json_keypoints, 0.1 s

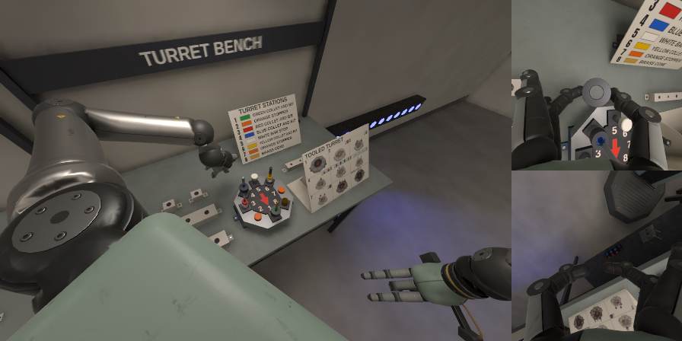R 372 -263 202, -3 5 -100, -51 86 6, 18, tips 0 -19 129, 23 102 129, 0 17 131, -23 102 129. L 483 429 184, 51 29 -81, 78 -54 30, 34, tips 0 26 144, 23 -89 140, 0 -26 146, -23 -80 144. Base. Head 32 50. Camera 119 42 751, 54 34 -77, 54 -84 0
{"right": {"points": [375.1, -269.1, 322.1, 381.3, -279.3, 201.1, 361.7, -246.3, 203.4], "thumb": [0.0, -18.7, 128.7], "index": [23.0, 102.3, 129.2], "middle": [0.0, 17.5, 130.7], "ring": [-23.0, 102.5, 129.1]}, "left": {"points": [421.6, 394.3, 281.4, 504.2, 414.4, 192.4, 461.6, 444.0, 176.2], "thumb": [0.0, 26.3, 143.9], "index": [23.0, -88.9, 140.1], "middle": [0.0, -25.7, 146.1], "ring": [-23.0, -80.1, 144.1]}, "base": [0.0, 0.0, 0.000], "head": [0.566, 0.872]}

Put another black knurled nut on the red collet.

{"right": {"points": [375.3, -269.5, 321.9, 381.6, -279.6, 201.0, 362.1, -246.8, 203.3], "thumb": [0.0, -19.1, 128.7], "index": [23.0, 102.3, 129.1], "middle": [0.0, 17.4, 130.7], "ring": [-23.0, 102.5, 129.0]}, "left": {"points": [401.4, 363.3, 295.4, 475.6, 391.2, 203.2, 443.0, 409.4, 190.9], "thumb": [0.0, 2.4, 135.0], "index": [23.0, -89.0, 140.2], "middle": [0.0, 10.9, 129.5], "ring": [-23.0, -78.7, 144.5]}, "base": [0.0, -0.1, 0.000]}
